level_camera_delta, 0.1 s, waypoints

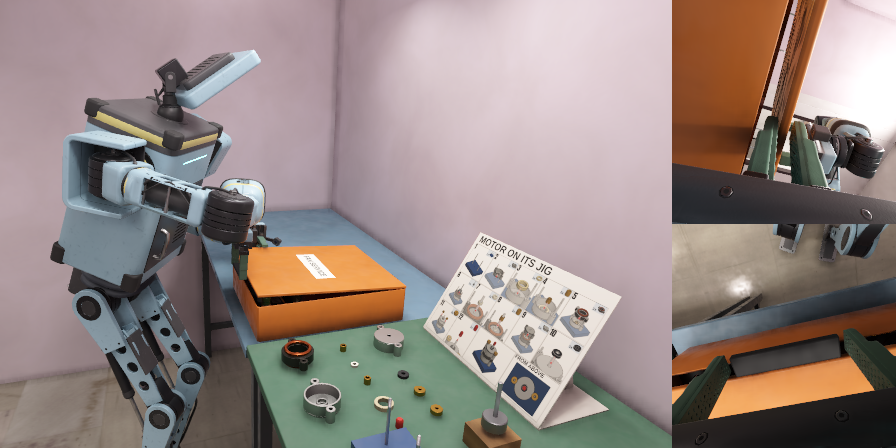R -253 503 1248, -5 100 -2, -37 0 93, 110. L -211 516 1452, 37 0 -93, 8 -100 3, 13. Base. Camera 642, 1 28 96, 100 -5 0

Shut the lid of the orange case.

R500506500500499500500 L501500499499500502499 B500500500
